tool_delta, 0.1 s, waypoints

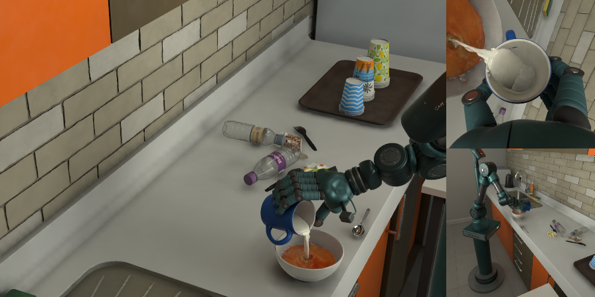R 151 912 1359, -89 46 -3, -45 -88 -14, 70, tips 0 -48 144, 35 36 146, 12 41 146, -12 40 147, -35 32 146. Camera 1042, 0 49 87, 100 -1 0

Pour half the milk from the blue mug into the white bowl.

R500500499501500501486t500526496i500491499m500487498r500487498l500495499
